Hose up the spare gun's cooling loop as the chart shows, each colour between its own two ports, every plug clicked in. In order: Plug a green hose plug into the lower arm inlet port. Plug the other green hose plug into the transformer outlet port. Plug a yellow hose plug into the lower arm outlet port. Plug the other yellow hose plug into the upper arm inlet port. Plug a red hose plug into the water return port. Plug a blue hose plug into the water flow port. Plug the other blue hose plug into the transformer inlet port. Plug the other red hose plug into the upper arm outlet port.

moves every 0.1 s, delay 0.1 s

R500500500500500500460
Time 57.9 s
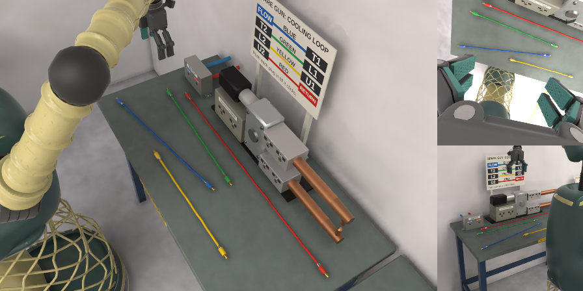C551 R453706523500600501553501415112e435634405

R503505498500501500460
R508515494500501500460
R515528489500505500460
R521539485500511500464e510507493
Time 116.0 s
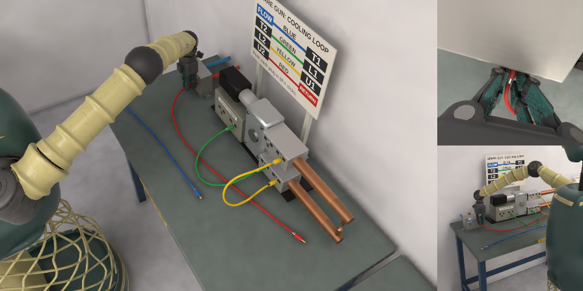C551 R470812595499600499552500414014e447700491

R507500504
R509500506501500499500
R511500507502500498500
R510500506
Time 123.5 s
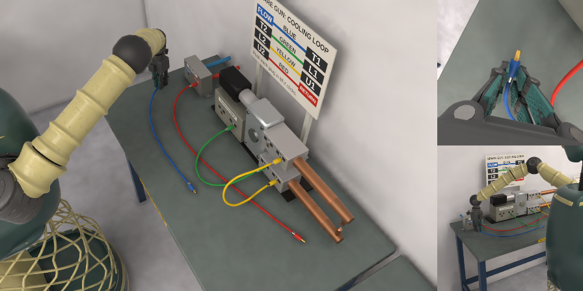C551 R440812598499600499576500435014e438693495

R527499514501519500500
R520500511501510500500
R513500507500503499500
R506500503
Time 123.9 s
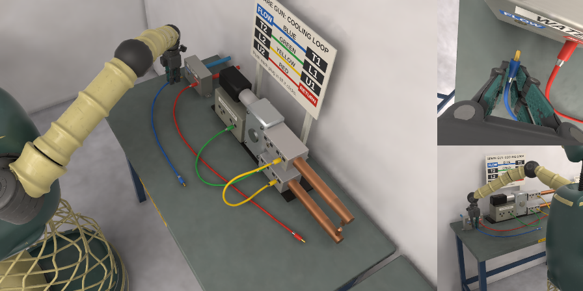C551 R453811604499600500552500415014e438700498

hold
hold
hold
R501499504
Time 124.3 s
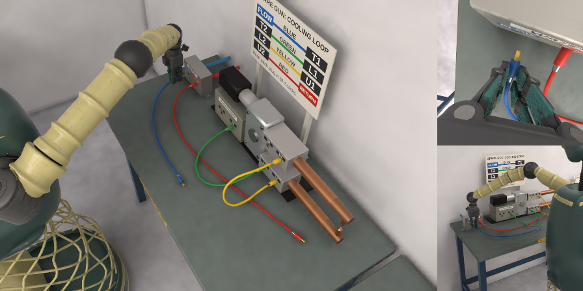C551 R454811605500600499552500414014e438701499

R502498508
R503498509
R504499509
R504500506
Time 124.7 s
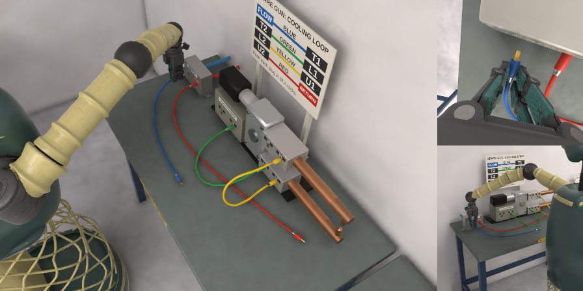C551 R455811608500600499552500415014e437703501

R503500503
R502499501
hold
hold
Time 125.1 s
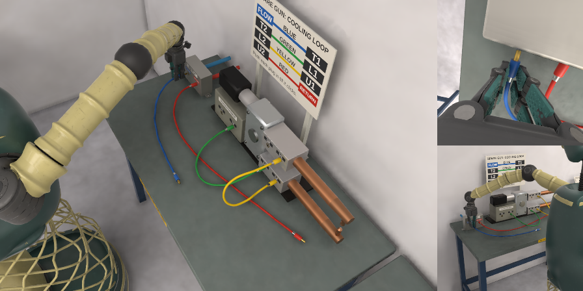C551 R456811609500600499552500415014e436705502

R501501501
R503502503
R504504503
R504504503
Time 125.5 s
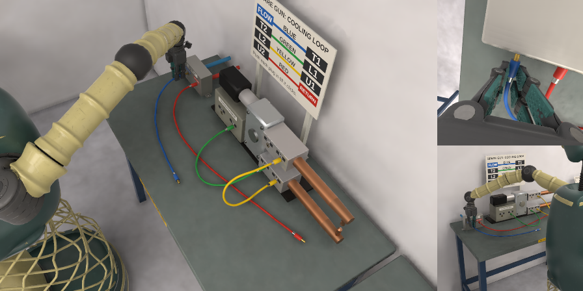C551 R457811610500600499552500415014e436706502

R505502504
R506500504
R505500504
hold
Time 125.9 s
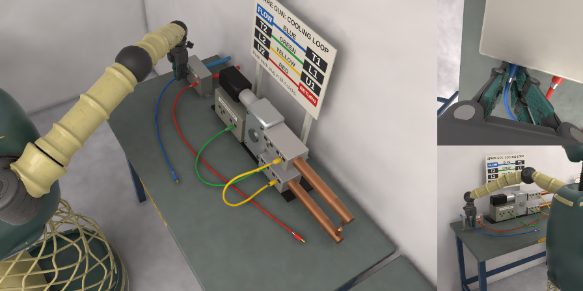C551 R459812611499600499552499414014e436709503

hold
hold
R504500503501500500500
R507500505
R510500506501500499500
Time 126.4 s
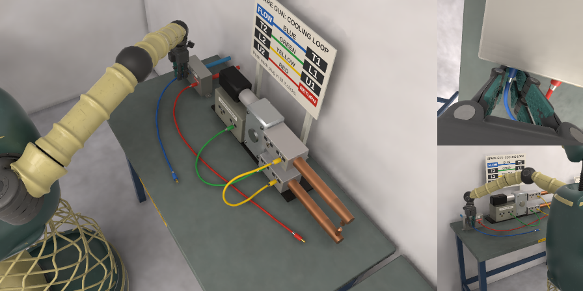C551 R460812612499600499552500414014e436710503

R511500507
R510500506502499498500
hold
R506500504
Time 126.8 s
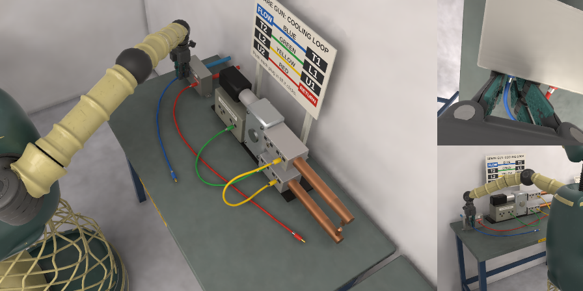C551 R461812613499600499551499414014e436712504

R503500502501500499500
R500500500
R498500499
Re504500498
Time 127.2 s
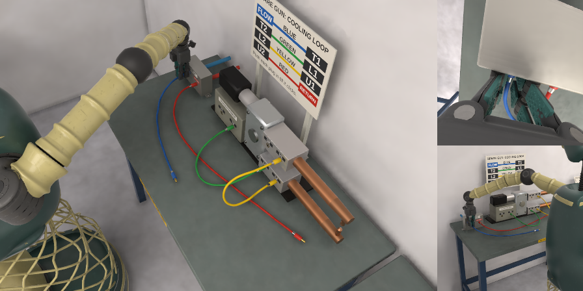C551 R461812613499600499551500414014e436711504

hold
R499499499500500501500
hold
R498499499500500500521
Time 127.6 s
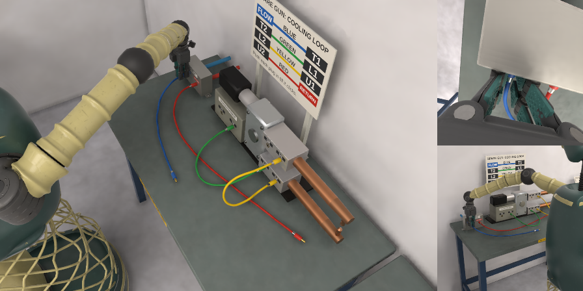C551 R461812613500600500552500414014e437711503

hold
hold
hold
R500499500
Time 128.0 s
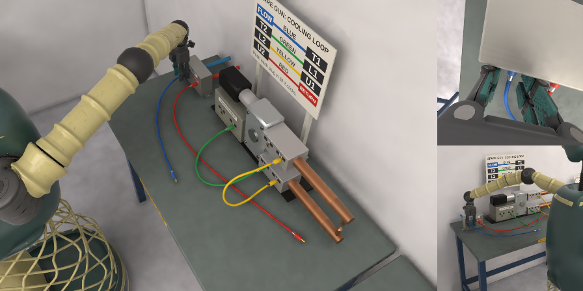C551 R461812612500600500552500414036e437710503

R497490498
R493481492
R492479474500502500500
R494484455499506500500
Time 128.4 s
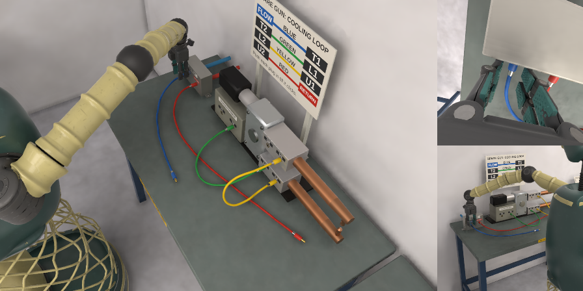C551 R459808611500600500552500414036e437706501

R498491442499514501500
R500498436500521501500e511452461
R500501434500525500500e506455462
R500501434499527500500e500458466
